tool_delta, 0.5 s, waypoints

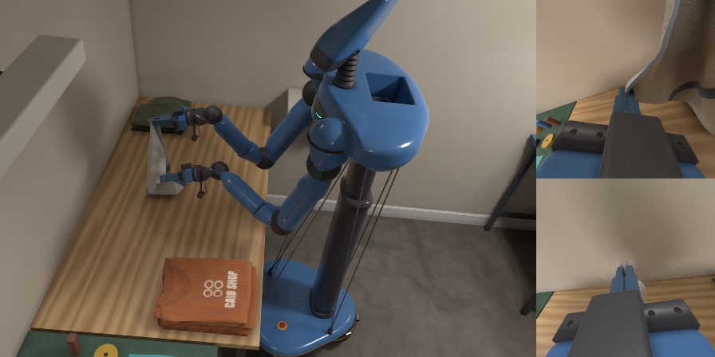R -333 1052 1479, -97 22 -2, -2 -1 100, 5. L -291 1220 1336, -97 24 -5, 10 56 83, 3. Base. Camera 1479, 7 66 75, 100 -10 0

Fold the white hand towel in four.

R526513490510504498502 L540442468510497532497 B500500500
